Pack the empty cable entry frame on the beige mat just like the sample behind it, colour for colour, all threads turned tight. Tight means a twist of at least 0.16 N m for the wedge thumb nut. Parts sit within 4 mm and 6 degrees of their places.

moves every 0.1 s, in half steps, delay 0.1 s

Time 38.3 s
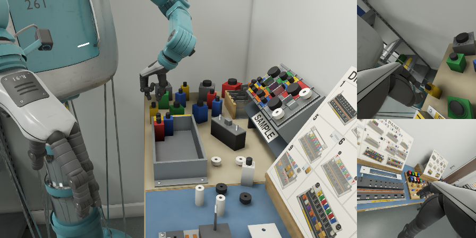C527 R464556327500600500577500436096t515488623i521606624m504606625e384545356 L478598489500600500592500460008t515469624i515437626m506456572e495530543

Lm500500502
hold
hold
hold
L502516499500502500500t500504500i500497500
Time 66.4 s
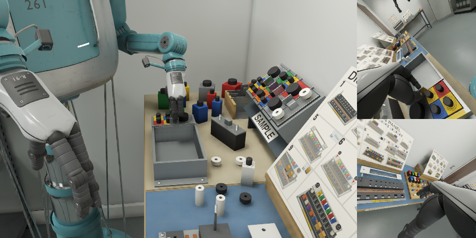C527 R464556327500600500577500436096t515488623i521606624m504606625e384545356 L496602458499600500479500598001t515465624i516442625m506456568e443557531

L541460544500488500500m500500502
L563482570501480502500m500500502
L575496583501476502500m500500502e515486527
L577500584500476500500e514488520
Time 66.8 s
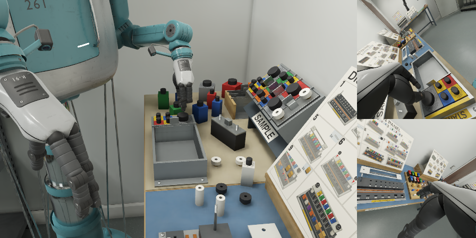C527 R464556327500600500577500436096t515488623i521606624m504606625e384545356 L504595467498600500471500596004t515467625i516440626m507455571e446555535

L577502584502478499500e518488519
L577500584502478499500m500501501e522490519
L577500584501476497500
L577502584499476498500m500501501
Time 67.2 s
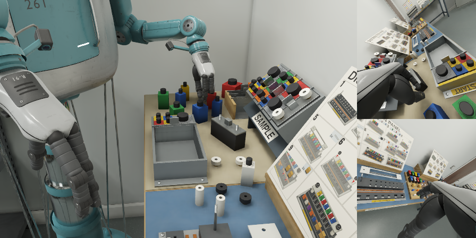C527 R464556327500600500577500436096t515488623i521606624m504606625e384545356 L521595484498600499456500590004t515467625i516440626m507455573e450552540

L577500584502476499500
L577500582502476499500m500500501
L577500582502476499500
L577500584502478499500
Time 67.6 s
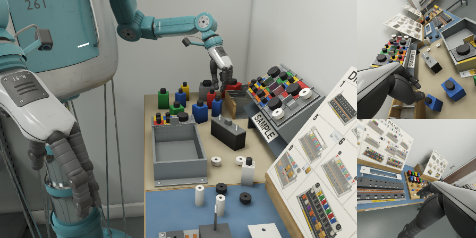C527 R464556327500600500577500436096t515488623i521606624m504606625e384545356 L539595504499600499439500579003t515467625i516440626m507456574e459549543

L577500584502478499500
L577500582499476498500e549488498
L577500582501476497500e552486495
L577500582502476499500e559480497
